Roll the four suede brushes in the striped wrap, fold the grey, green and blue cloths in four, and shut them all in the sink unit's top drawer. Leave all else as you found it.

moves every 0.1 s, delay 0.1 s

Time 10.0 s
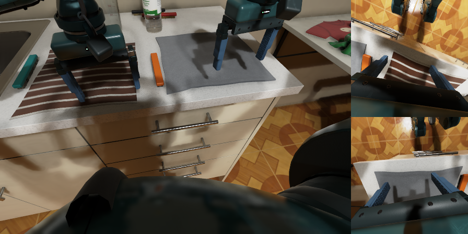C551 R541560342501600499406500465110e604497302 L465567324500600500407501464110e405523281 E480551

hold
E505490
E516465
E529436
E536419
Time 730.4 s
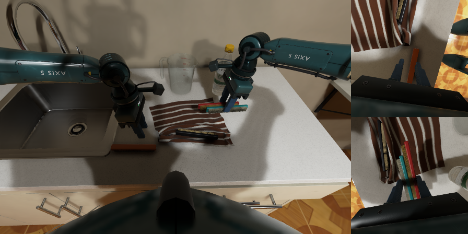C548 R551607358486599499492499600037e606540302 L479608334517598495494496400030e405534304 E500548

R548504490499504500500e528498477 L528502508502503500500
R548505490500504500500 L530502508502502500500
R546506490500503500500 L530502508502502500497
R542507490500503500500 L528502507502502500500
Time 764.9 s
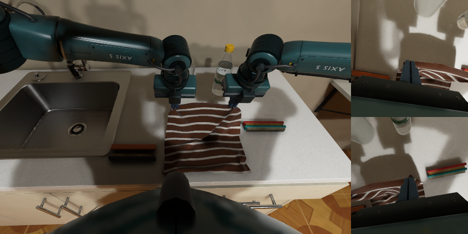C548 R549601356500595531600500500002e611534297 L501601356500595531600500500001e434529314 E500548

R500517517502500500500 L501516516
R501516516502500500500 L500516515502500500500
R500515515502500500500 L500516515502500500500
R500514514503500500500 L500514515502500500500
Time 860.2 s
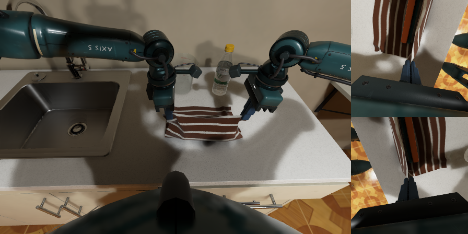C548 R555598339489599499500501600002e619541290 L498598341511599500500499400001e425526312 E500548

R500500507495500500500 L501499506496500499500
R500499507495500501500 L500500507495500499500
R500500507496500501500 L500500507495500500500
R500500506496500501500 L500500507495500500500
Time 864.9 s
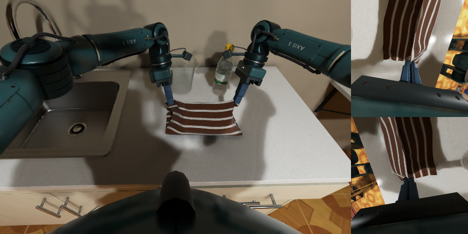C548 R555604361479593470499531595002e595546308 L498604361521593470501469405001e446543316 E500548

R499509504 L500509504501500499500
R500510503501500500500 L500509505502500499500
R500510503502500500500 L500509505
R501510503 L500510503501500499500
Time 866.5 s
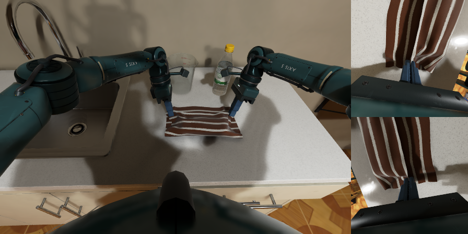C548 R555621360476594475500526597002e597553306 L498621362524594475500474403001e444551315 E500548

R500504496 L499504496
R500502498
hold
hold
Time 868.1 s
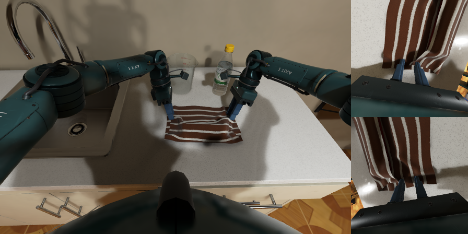C548 R555624363476594475500526597026e594555308 L498623364524594475500474403026e448553315 E500548

R500496504502500498500 L499497504501500501500
R501491505503500498504 L500493504503500502504
R501487505505499497500 L500488505505501503500
R501485506506499496500 L498485506507501504500
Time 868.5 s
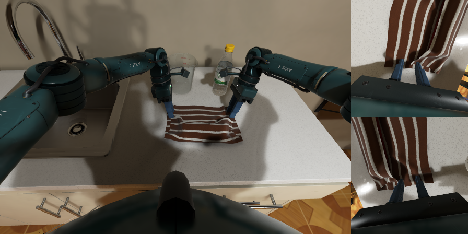C548 R555620364479596479500521598030e595552307 L498620365521595479500479402030e447550315 E500548

R501488506507499495500 L498487507507501505500
R501490508508499495500 L499491509508500505500
R502493510509500494500 L501493511510500506500
R503494511511500493500 L500494513511501507500
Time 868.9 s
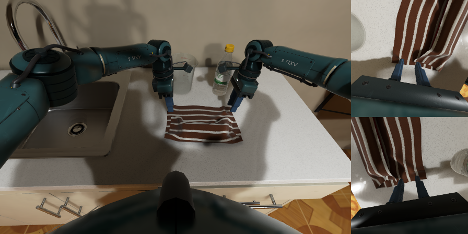C548 R556615369489599493500507600030e597548307 L497615370512599494501494400030e446545316 E500548

R502496510510499494500 L500496512510501506500
R501497509508500495500 L500497510508500505500
R500498505505500497500 L500498505505500503500
L500499502
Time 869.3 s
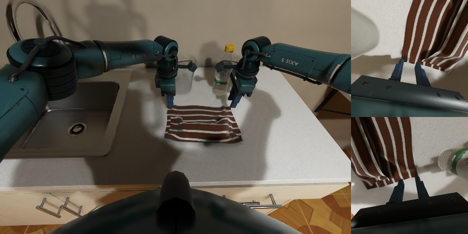C548 R556614372495600503500497600030e598546306 L497614373505600503500503400030e447542316 E500548

R501500500
hold
hold
hold
R499504501499500500500 L500504501499500501500
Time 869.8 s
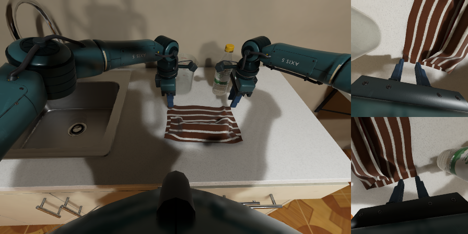C548 R556614372495600504500496600030e599546306 L497614374505600504500504400030e447542316 E500548

R499509502498500499500 L500508502
R499512502 L500512503498500501500
R499513502498500499500 L499513503
R499512502 L500512502499500501500
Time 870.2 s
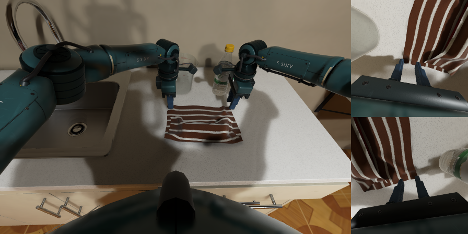C548 R556619373496600500500500600030e595549308 L497619375504600501500501400030e451546316 E500548

R498511501499500499500 L500511502499500501500
R499509501 L500509501
R500506501 L500506501
R500505500 L500505500
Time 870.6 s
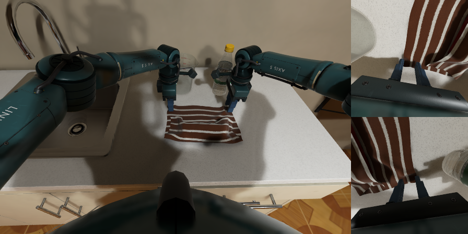C548 R556623373497600500500500600030e593551309 L497623375503600500500500400030e455549315 E500548

R500505500 L500505500
R500504500 L500504500
R500502500 L500503500
R500501500 L500501500500500500497
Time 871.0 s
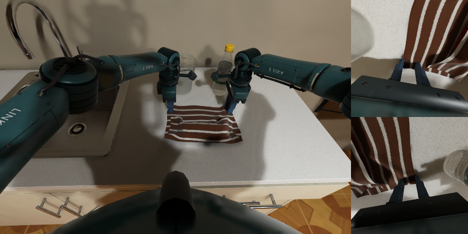C548 R556624373497600500500500600030e593551309 L497624375503600500500500400030e455550315 E500548

hold
hold
hold
hold
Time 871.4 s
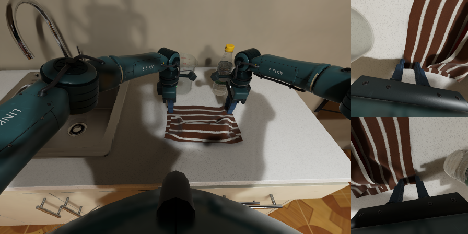C548 R556624373497600500500500600030e593551309 L497624375503600500500500400027e455550315 E500548

R500501500 L500501500
R500503500 L500503500
hold
hold
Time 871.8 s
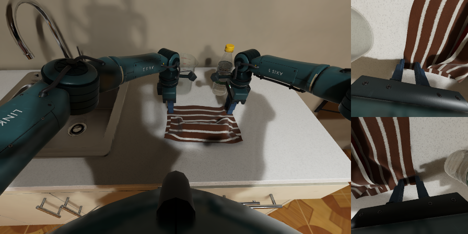C548 R556625373497600500500500600030e592552309 L497625375503600500500500400027e455550315 E500548

R500500500500500500497
hold
hold
hold
R500501500 L500502500
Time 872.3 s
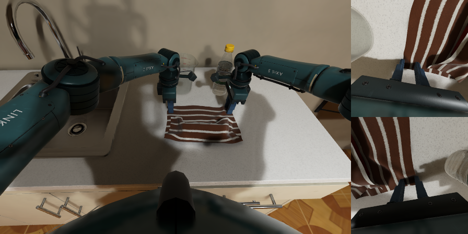C548 R556625373497600500500500600027e592552309 L497625375503600500500500400027e456550315 E500548

R500503500 L500503500
L500504500
hold
hold
hold
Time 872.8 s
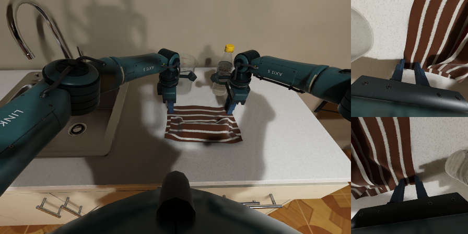C548 R556626373497600500500500600027e592552309 L497625375503600500500500400027e456550315 E500548

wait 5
L500503500
R500502500500500500495 L500503500500500500495
L500503499
R500502499500500500496 L500503498500500499494
R500502499
R500502498500500500496 L500503499500500500497
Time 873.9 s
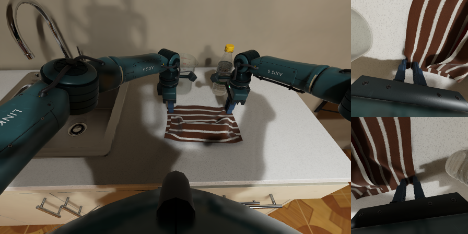C548 R556626373497600500500500600019e593552309 L497625375504600500500500400017e454550315 E500548

L500503498
R501502498500500500496 L500503498500500500496
R500502498 L500503498
R500502498500500500497 L499503498499500500497
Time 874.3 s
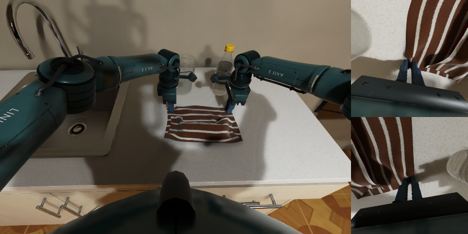C548 R556626372497600500500500600011e594552308 L497625374503600501500501400011e454550315 E500548

R500502498 L499503497
R501502498500500500497 L499503498500500500497
L499503498
R500502499 L499503498
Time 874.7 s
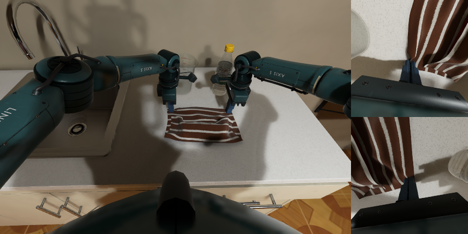C548 R556625371497600500500500600000e595552308 L497625373504600501500501400002e452549316 E500548

R500502498 L500503498
L500503498499500500497
R501502499
hold
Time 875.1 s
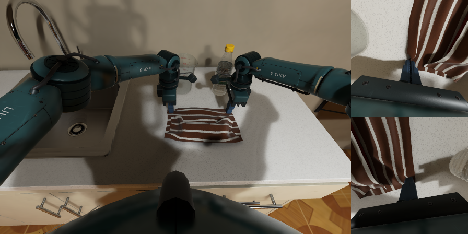C548 R556625370497600500500500600000e595552308 L497625373504600500500500400002e452549316 E500548

L500503499500500500504
hold
hold
hold
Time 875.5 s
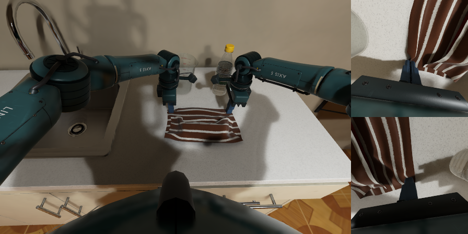C548 R556625370497600500500500600000e595552308 L497625373504600501500501400002e451549316 E500548

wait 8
R500500499499500500500 L499502499
R500498500499500500507 L499501499
R500495501499500499500 L499500500e500495500
R500493500499500499508 L500499500501500500500e500494501
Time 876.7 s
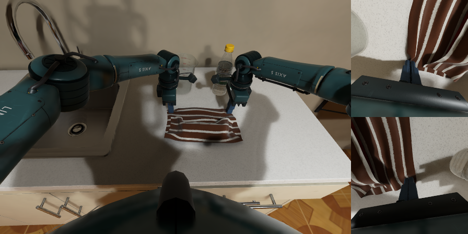C548 R556624370498600499500501600006e595551308 L497625372504600501500501400002e451548315 E500548

R500495500 L500498500
R500496500499500499506 L500497501501500500500
L500497501
R499499501499500500509 L500498500501500500500
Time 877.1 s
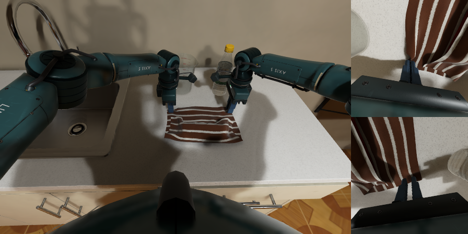C548 R556623370498600498499502600012e594550308 L497624372504600502500502400002e450547316 E500548

hold
R500500500500500500508 L500499500
R500500500500500500500 L500499500
R500500501499500500505 L500499499501500500500
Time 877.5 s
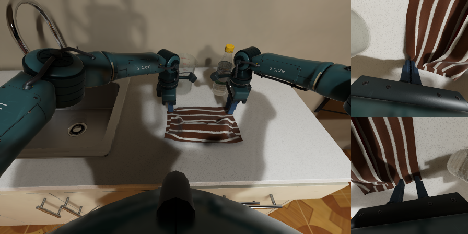C548 R556623370498600497500503600029e594550308 L497624372504600503500503400002e450546316 E500548

L500499499
hold
hold
hold
hold
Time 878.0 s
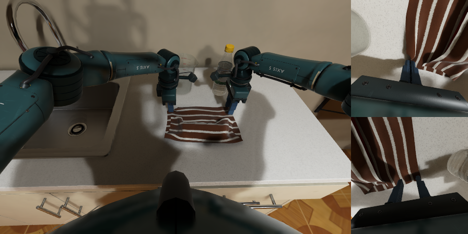C548 R556623370498600496500504600034e593550309 L497623372504600503500503400002e449545316 E500548

hold
hold
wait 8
R500501500
R499503500
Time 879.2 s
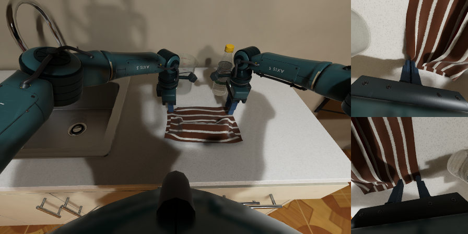C548 R556623370498600496500504600034e593550309 L497623372504600503500503400002e449546316 E500548

R499504501
R499504501501500499500
R499504501
R500504500
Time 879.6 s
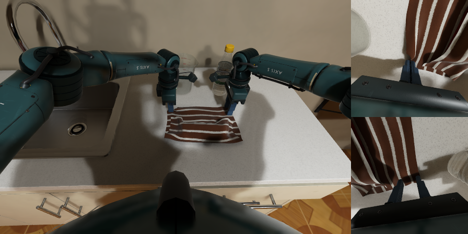C548 R555624371499600497499503600034e592551309 L497623372503600503500503400002e449545316 E500548

R500504500
R500503500
R500502500
R500502500
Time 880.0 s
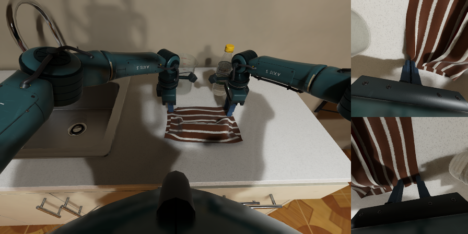C548 R555626371499600497500503600034e592552309 L497623372504600504500504400002e449546316 E500548

R500502500
hold
R500503500
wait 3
R501503499499500500494
hold
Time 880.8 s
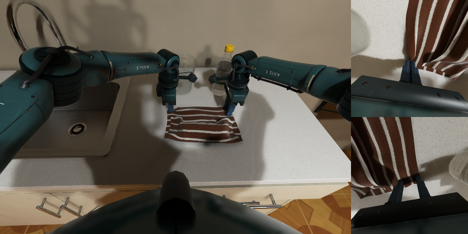C548 R555626371499600498500502600030e592552309 L497623372504600504500504400002e449546316 E500548

R500503498500500500493
R500503497
R501503497499500500497
R501503497
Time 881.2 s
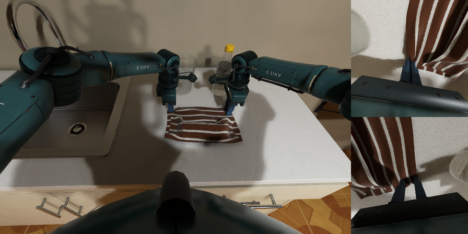C548 R555626370499600498500502600020e593552309 L497623372504600504500504400002e449546316 E500548

R500503496499500500495
hold
R500503497499500500496
R500503497
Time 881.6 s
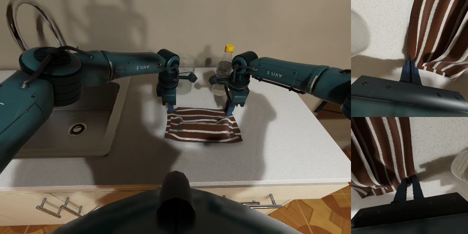C548 R555626370499600498499502600012e593552308 L497623372504600504500504400002e449546316 E500548

R501503497499500500497
R501503497
R500503497500500500497
R500503496
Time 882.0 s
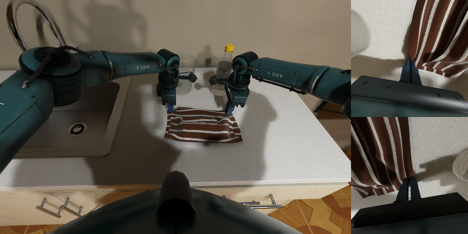C548 R555626369499600498500502600003e594552308 L497623372504600504500504400002e449546316 E500548

R501503497499500500497
R501503497
hold
R501503498500500500504
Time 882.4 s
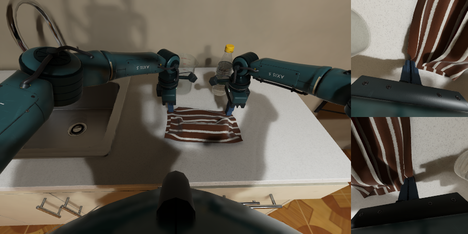C548 R555626368499600498499502600001e595552308 L497623372504600504500504400002e449546316 E500548

hold
hold
hold
hold
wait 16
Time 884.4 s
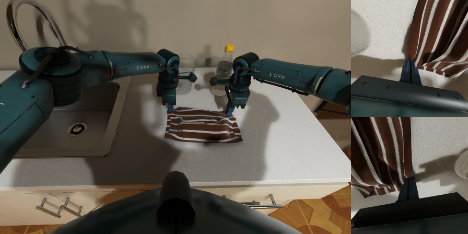C548 R555626368499600498499502600002e595552308 L497623372504600504500504400002e449546316 E500548

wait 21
R500500498500500500500 L500498500501500500500
R500497498501500500500 L500496499
R500492499503500500500 L500494498502499500500
R500489498504500500500 L501493498502500500500
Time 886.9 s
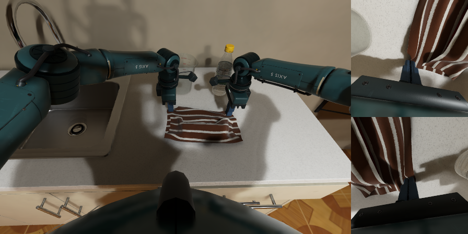C548 R555624367499600500499500600002e597551307 L497622372503600505501505400002e447544316 E500548

R500488497504500501500 L501491497502500500500
R500488497504500501500 L501490496503500500500
R500487496504500501500 L500488495504500499500
R500486495504500501500 L499487494503500499500
